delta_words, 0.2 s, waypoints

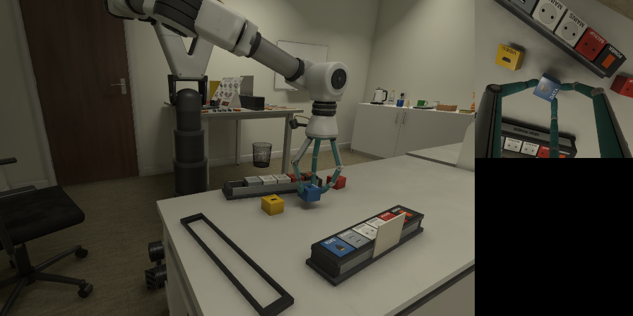R 223 278 639, 0 100 0, 94 0 34, 43, tips 0 -43 199, 18 10 199, -17 11 200. Camera 337, 1 29 96, 100 -2 0

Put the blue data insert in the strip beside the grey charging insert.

R left 7 up 37 away 3 tipnear 1 ccw 3 tipright 2 close 15t500509499i500494499m500494499
